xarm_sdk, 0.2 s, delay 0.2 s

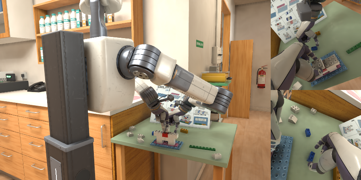R 521 -48 44, -17 2 -99, 13 99 0, 29, tips 15 16 124, 15 77 125, 6 43 74, -10 40 66, -21 39 60. L 395 -91 97, 5 -17 -98, -97 -25 0, 14, tips 16 -26 124, 15 -66 125, 7 -45 63, -10 -42 56, -22 -42 51. Base. Camera -473 -663 447, 74 66 -14, 67 -74 -3
right.set_servo_cartesian([521.1, -48.1, 43.9, -179.8, -9.8, 172.3])
right.set_gripper_position(253)
right.move_thumb(15.5, 16.4, 123.9)
right.move_index(15.1, 76.6, 125.4)
right.move_middle(6.2, 43.2, 74.1)
right.move_ring(-9.6, 39.9, 66.2)
right.move_little(-21.3, 38.6, 60.0)
left.set_servo_cartesian([395.5, -91.1, 97.3, -179.9, -10.1, -75.3])
left.set_gripper_position(126)
left.move_thumb(15.7, -26.3, 123.8)
left.move_index(15.2, -65.7, 125.0)
left.move_middle(6.7, -45.4, 63.1)
left.move_ring(-10.0, -42.1, 56.1)
left.move_little(-21.9, -41.7, 51.0)
base.move(0.0, 0.0, 0.0)

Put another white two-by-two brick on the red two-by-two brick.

right.set_servo_cartesian([521.5, -48.7, 37.1, -179.9, -9.8, 172.2])
right.set_gripper_position(255)
right.move_thumb(15.5, 15.7, 123.9)
right.move_index(15.4, 77.1, 125.4)
right.move_middle(6.1, 43.2, 74.2)
right.move_ring(-9.7, 40.0, 65.8)
right.move_little(-21.0, 39.1, 59.6)
left.set_servo_cartesian([396.0, -90.2, 95.4, -180.4, -9.9, -74.6])
left.set_gripper_position(5)
left.move_thumb(21.2, -68.3, 103.8)
left.move_index(23.5, -24.1, 102.1)
left.move_middle(6.7, -44.6, 63.7)
left.move_ring(-10.2, -42.3, 55.9)
left.move_little(-21.3, -41.3, 51.4)
base.move(-0.1, 0.0, 0.0)
